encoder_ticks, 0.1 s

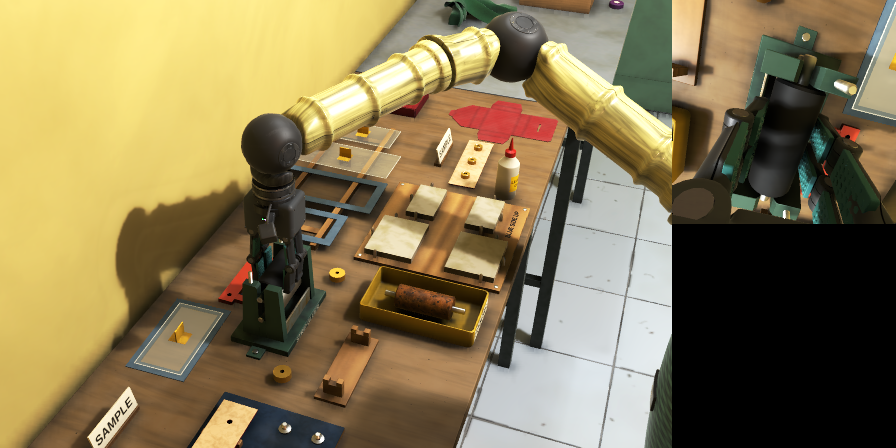R joints 113 25 75 90 111 85 -28, 780 1 98, 0 1 -100, 100 0 0, 39. Torso joints 441. Camera 311 946 931, 30 -76 -58, -93 -37 0
3337,2328,2901,3070,3315,3017,1724,39,441

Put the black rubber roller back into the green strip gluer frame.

3337,2328,2901,3070,3315,3017,1724,56,441
